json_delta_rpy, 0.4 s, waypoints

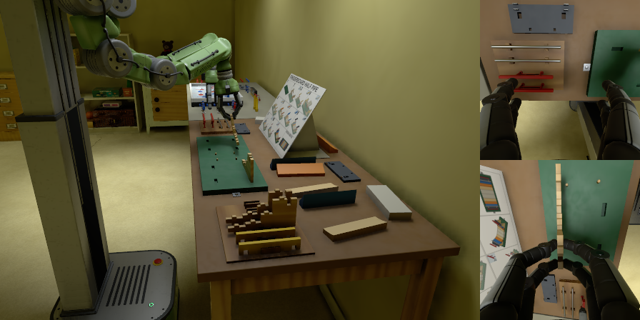R 487 162 916, 15 -1 -99, -99 0 -15, 2, tips 19 -8 145, 18 10 146, -18 9 146, -18 -9 146. L 424 364 925, -1 -1 -100, 1 -100 1, 126, tips 18 74 147, 18 -74 147, -18 -74 147, -18 74 147. Base. Camera 358 -1160 1259, 12 92 -37, 99 -12 0

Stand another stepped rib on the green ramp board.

{"right": {"position": {"x": -1.5, "y": -3.1, "z": 1.5}, "rotation": {"roll": 0.2, "pitch": 0.0, "yaw": 0.0}, "grip": 0.00, "thumb": {"thumb_x": -0.1, "thumb_y": 30.8, "thumb_z": -20.7}, "index": {"index_x": 0.0, "index_y": -42.9, "index_z": -33.0}, "middle": {"middle_x": 0.0, "middle_y": -43.8, "middle_z": -33.7}, "ring": {"ring_x": 0.0, "ring_y": 41.5, "ring_z": -32.4}}, "left": {"position": {"x": -1.5, "y": -3.3, "z": 2.1}, "rotation": {"roll": 0.2, "pitch": -0.1, "yaw": 0.0}}, "base": {"forward": 13.4, "left": 39.6, "turn_left": 1.8}}
